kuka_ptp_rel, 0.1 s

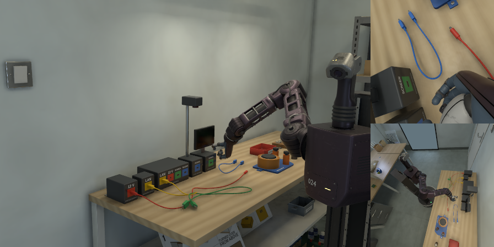R joints 52 138 -91 118 -121 43 44, 115 -643 116, 53 -75 -40, -56 5 -83, 14, tips 14 20 91, 14 57 91, 5 37 62, -8 34 55, -18 33 50. Torso joints 572. Base. Camera 932 765 574, -42 -89 -20, -90 43 1

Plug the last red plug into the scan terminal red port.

PTP_REL {A1 -3.27, A2 -0.73, A3 1.68, A4 -0.62, A5 4.21, A6 4.47, A7 -0.72}
GRIP(12.2)
SET_thumb({thumb_x 0.9, thumb_y 2.5, thumb_z -0.2})
SET_ring({ring_x -1.0, ring_y 0.0, ring_z 0.8})
